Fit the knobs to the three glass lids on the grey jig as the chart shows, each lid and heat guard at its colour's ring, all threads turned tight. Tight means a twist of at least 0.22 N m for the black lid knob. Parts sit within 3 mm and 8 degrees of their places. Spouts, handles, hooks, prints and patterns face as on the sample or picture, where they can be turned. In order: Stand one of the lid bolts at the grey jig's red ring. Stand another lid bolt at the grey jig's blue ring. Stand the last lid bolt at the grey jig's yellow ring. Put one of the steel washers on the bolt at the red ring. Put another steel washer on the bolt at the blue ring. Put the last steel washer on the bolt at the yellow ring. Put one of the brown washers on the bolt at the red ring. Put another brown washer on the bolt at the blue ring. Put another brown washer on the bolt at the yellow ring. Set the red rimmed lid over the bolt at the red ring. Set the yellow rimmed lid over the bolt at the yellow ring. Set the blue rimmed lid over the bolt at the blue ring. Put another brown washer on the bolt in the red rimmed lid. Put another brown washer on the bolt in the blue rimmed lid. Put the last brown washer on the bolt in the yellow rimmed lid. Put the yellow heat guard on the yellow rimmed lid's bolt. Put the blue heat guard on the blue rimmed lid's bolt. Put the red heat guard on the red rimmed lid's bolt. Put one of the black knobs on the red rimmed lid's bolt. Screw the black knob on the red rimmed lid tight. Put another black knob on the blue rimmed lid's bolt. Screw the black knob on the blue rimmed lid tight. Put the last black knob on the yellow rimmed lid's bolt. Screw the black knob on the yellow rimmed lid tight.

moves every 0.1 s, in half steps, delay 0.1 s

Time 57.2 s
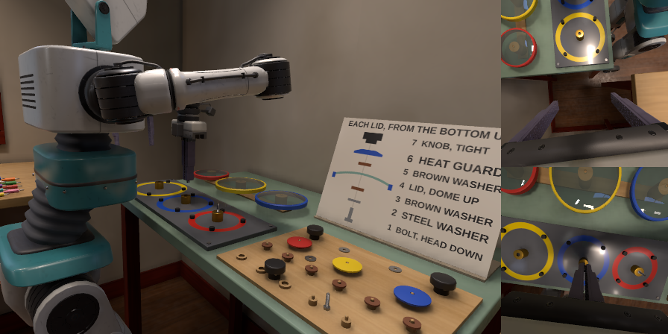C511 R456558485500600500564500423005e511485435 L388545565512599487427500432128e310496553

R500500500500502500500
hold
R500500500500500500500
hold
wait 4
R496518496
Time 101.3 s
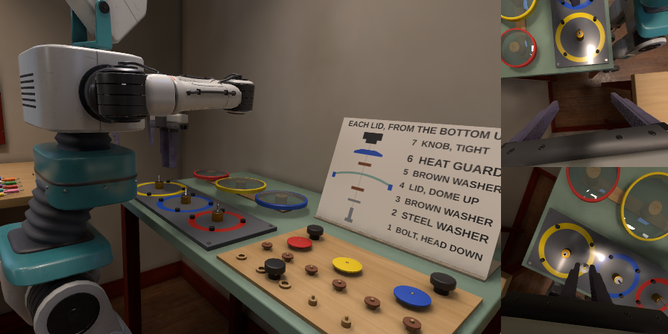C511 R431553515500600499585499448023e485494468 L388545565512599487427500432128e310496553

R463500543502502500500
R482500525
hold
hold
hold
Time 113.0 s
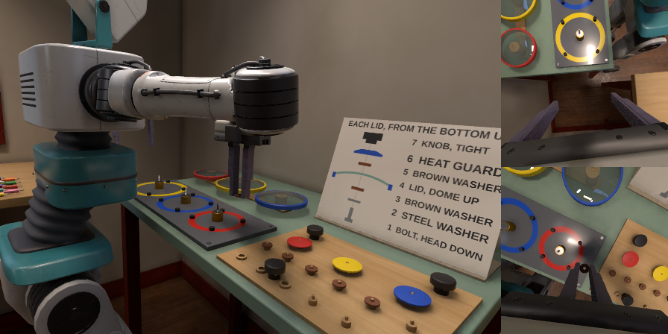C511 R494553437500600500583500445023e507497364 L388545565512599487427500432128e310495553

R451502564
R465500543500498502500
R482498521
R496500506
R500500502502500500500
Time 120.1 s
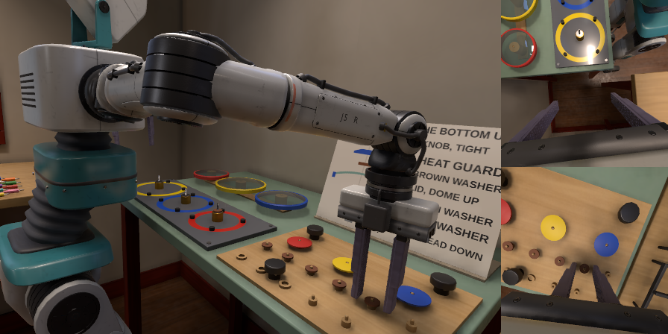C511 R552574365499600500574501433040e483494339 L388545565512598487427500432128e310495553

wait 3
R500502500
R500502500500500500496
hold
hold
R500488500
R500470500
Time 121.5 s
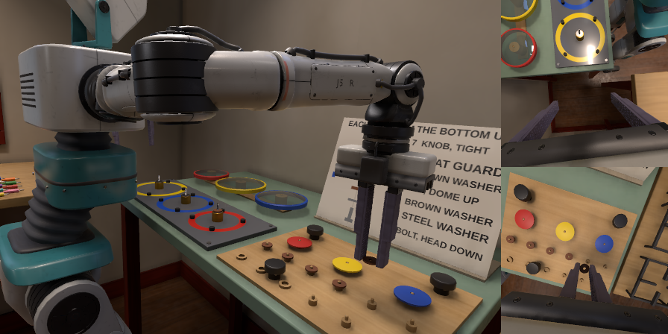C511 R550555368501600500574500433023e481494338 L388545565512599487427500432128e310495553

R436486577500496502500
R431500583
R433502585502496502500
R433504585502496502500
R431504585502496502500e517508509
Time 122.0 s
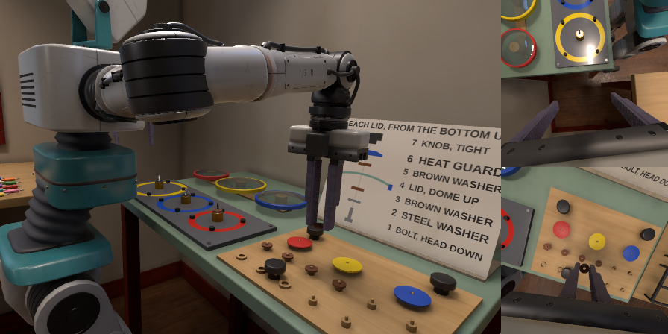C511 R530552392500600500577500436023e480493337 L388545565512599487427500432128e310495553

R431502585502496502500
R431502587
R431502587502496502500
R433502585
R433502585500496500500
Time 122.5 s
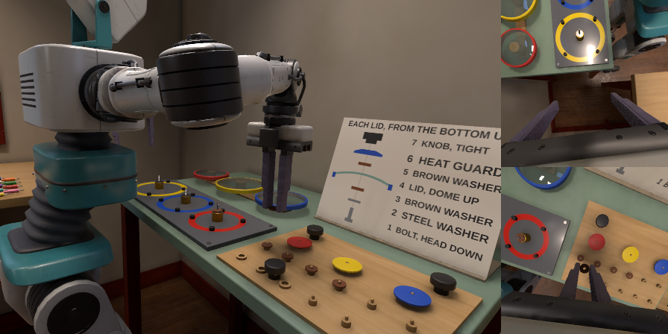C511 R512552415500600500579500438023e490495344 L388545565512599487427500432128e310495553

R431502585500496500500
R433502585502496502500
R433502583
R433502583502496502500e567504593
R431500585e562498609
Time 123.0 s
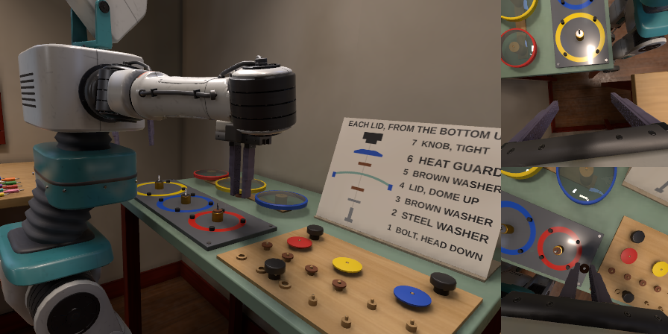C511 R495553436500600500580500441023e505497360 L388545565512599487427500432128e310495553

R431500585502496500500
R433502583
R433502583502498502500
R433502585500496502500
R431500585e506494635
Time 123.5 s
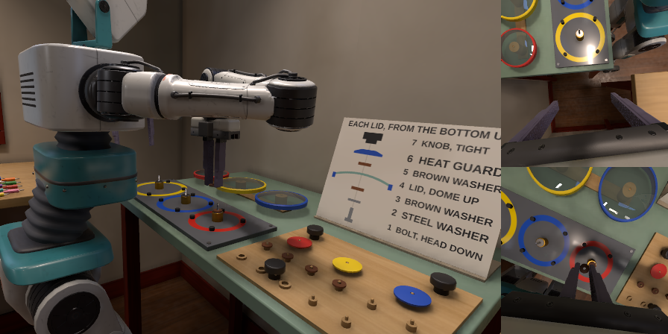C511 R475553461500600499583500444023e519498402 L388545565512599487427500432128e310495553

R431500585502496500500
R433500583
R436502579502496500500
R449502564
R464500545502498502500
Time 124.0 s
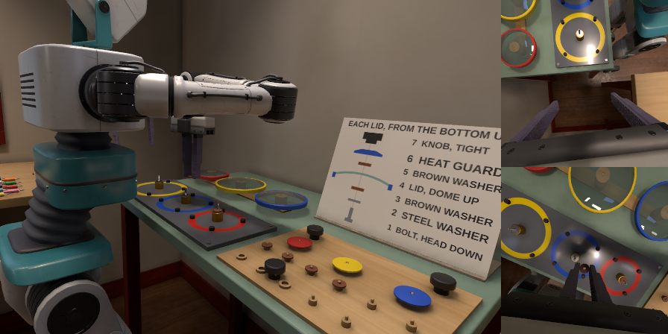C511 R457553482500600499584499446023e513496434 L388545565512599487427500432128e310495553

R482500523
R493500508
hold
hold
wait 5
R500516498
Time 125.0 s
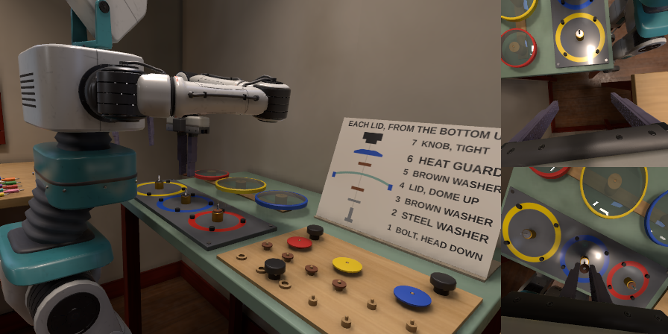C511 R455553485499600500584501447023e512496437 L388545565512598487427500432128e310495553

R498532496
R496540494
R498540496
R500530498
R500520500
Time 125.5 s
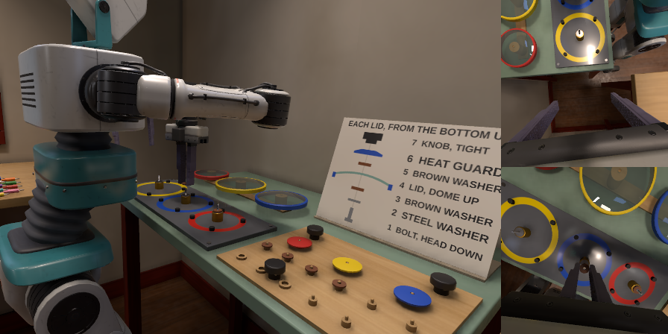C511 R454561484499600500584500447023e512501436 L388545565512598487427500432128e310495553

R500518500
R500522500
R500522500
R500520500
hold
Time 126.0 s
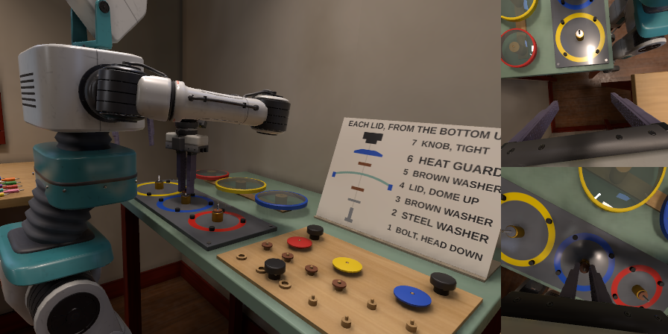C511 R454568484499600500584501446023e512505436 L388545565512598487427500432128e310495553

hold
hold
R500500500500500500513
hold
hold
hold
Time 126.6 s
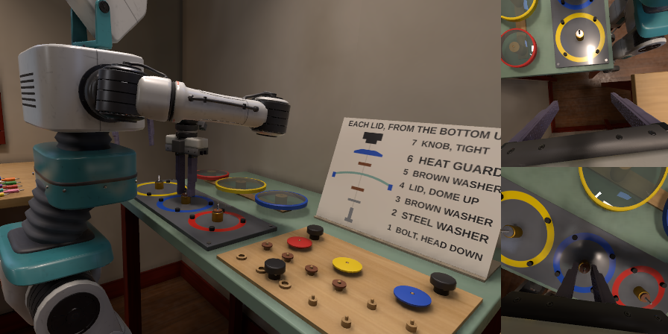C511 R454568484499600500584501447036e512505436 L388545565512598487427500432128e310495553

R500488500
R500466500
R507444492500500500504e507462492
R520426475
R538436453500502500500
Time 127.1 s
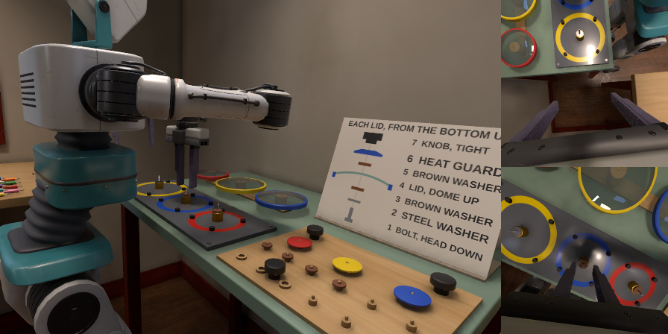C511 R456559483499600500584501446040e512501435 L388545565512598487427500432128e310495553

R555468432500504500500
R566492419
R569500413498504500500
R569500415498504500500
R569500415498504500500
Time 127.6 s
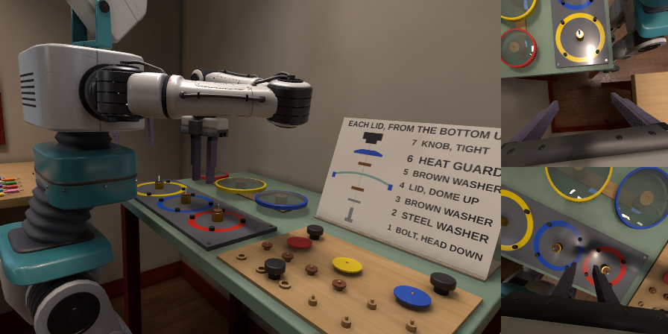C511 R474553461499600501583501444040e519497401 L388545565512598487427500432128e310495553

R569500415498504498500
R569500413498504498500
R569500413498504500500
R571500415498504500500
R571500415498504498500
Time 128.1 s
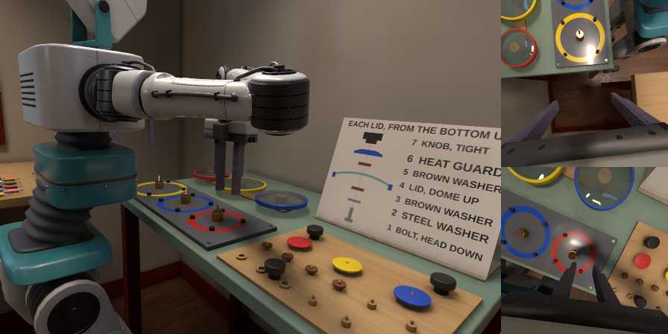C511 R491553440499600501581501441040e511497371 L388545565512598487427500432128e310495553

R569502415498504498500
R569500415500504500500
R571500415500504500500
R571500415498504498500e442496447
R569500415498504498500
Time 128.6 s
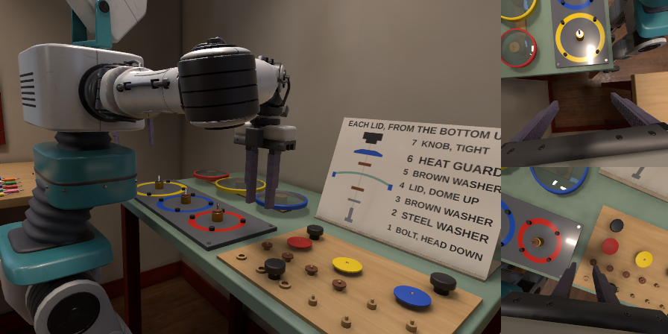C511 R510553416499600501578501438040e491494345 L388545565512598487427500432128e310495553

R569500415498504498500
R569500415498504500500
R571500417498504500500
R571500415498504498500
R569502417500504498500e489502493
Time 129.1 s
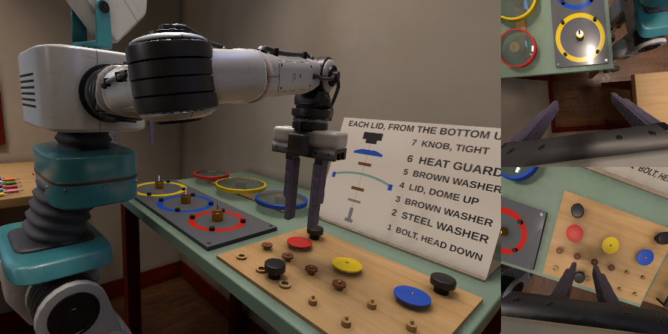C511 R529553393499600500576501435040e480493338 L388545565512598487427500432128e310495553

R568506419500504498500e496504498
R555524436e500500500
R531552464e502502500
R511556487
R504538498
